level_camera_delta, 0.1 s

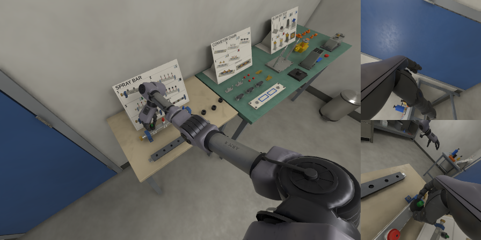R -166 714 440, 0 100 0, -58 1 -81, 18, tips 14 23 125, 22 70 126, 5 43 74, -11 40 66, -27 38 59. L -500 725 -163, -66 72 -18, 66 45 -61, 96, tips 15 12 123, 26 -105 124, 5 -106 125, -16 -106 122, -40 -102 103. Base. Head -53 56. Camera 1655, 0 83 56, 100 0 0

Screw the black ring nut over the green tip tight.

R500500500500523500482t501513497i499489497m500500499r500500499l500500499 L500500500 B500500500
